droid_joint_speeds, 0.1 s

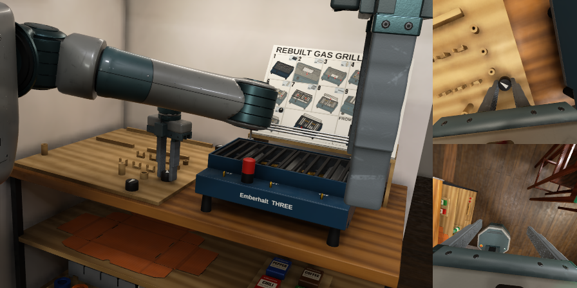R joints 117 19 -98 72 -66 98 -126, 668 -95 361, 0 0 -100, 0 -100 0, 128. L joints 81 20 102 126 102 88 -76, 192 627 29, 0 0 -100, 95 -32 0, 34. Torso joints 660. Base. Camera 644 -469 468, -26 92 -27, 95 29 8

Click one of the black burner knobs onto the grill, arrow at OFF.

[0.00, 0.00, 0.00, 0.00, 0.00, 0.00, 0.00, 0.00, 0.07, 0.00, -0.13, 0.04, -0.12, 0.06, -0.06, 0.81, 0.001, 0.000, 0.000, 0.00]
